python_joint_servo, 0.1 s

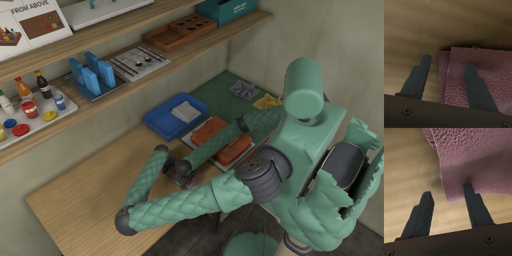R joints 44 14 -84 104 40 -102 90, 525 130 35, 7 -14 -99, -9 -99 14, 40. L joints 56 41 -87 102 70 -73 -122, 647 127 34, -14 -13 -98, -4 -99 14, 44. Torso joints 872. Base. Camera -99 831 1440, 45 -55 -71, -77 -64 0
right.servo_j([0.762, 0.247, -1.474, 1.819, 0.690, -1.774, 1.576])
right.gripper.move(0.040)
left.servo_j([0.970, 0.720, -1.523, 1.785, 1.230, -1.274, -2.124])
left.gripper.move(0.044)
torso.move(0.872)
base.move(0.000, 0.000, 0.000)

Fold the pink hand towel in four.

right.servo_j([0.758, 0.247, -1.476, 1.812, 0.685, -1.767, 1.573])
left.servo_j([0.965, 0.719, -1.525, 1.780, 1.224, -1.268, -2.126])
